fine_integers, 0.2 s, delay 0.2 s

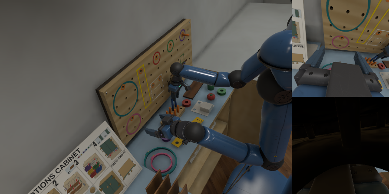R 624 -54 108, 14 0 -99, 0 -100 0, 25. L 507 304 276, 93 -10 -35, -10 -99 0, 94. Base. Camera 37 819 1016, 53 -56 -64, -80 -57 -17
62362,-5447,10838,31316,49,2236,2510,50689,30358,27608,25245,-1311,17596,9400,0,0,0

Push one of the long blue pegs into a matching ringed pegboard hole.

62342,-5444,10833,31307,51,2272,10,50686,30353,27608,25246,-1311,17597,9400,-3,-1,0
